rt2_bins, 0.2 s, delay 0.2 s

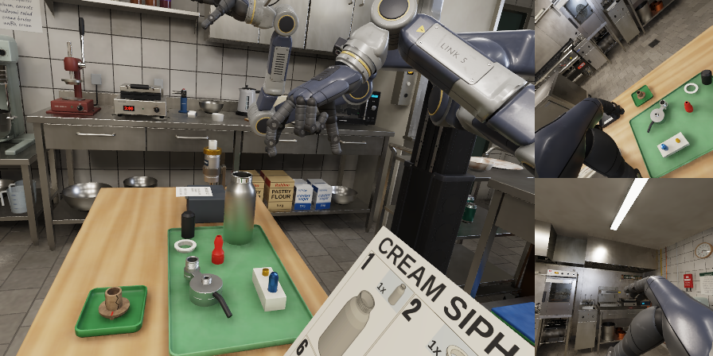R 586 -151 1402, 88 22 -42, 48 -47 74, 96, tips 15 -12 123, 21 106 124, 4 106 125, -13 107 122, -28 104 102. L 434 253 1150, 0 0 -100, -100 0 0, 96, tips 15 12 123, 23 -106 124, 6 -106 125, -10 -40 66, -22 -39 60. Base. Camera 664 758 1266, -30 -90 -30, -95 29 9

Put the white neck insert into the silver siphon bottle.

0 123 148 92 124 149 157 0 128 128 128 128 128 128 128 128 128 128 128 128 128 128 128 128 128 128 128 128 128 0 128 128 128 128 128 128 128 128 128 128 128 128 128 128 128 128 128 128
